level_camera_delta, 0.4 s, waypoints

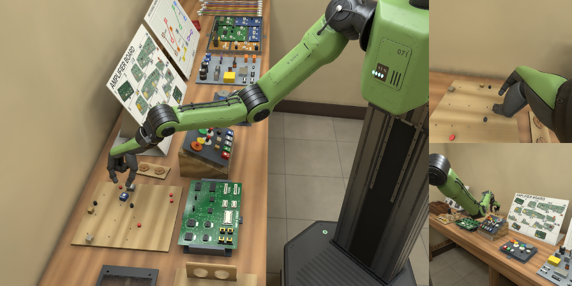R -276 812 814, -14 93 -35, -93 0 38, 13, tips 15 27 124, 15 67 125, 7 44 74, -10 40 66. Base. Camera 894, -1 64 77, 100 2 0

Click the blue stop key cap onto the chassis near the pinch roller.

R500514512503499499499t500500500i500501500m500499500r500500500
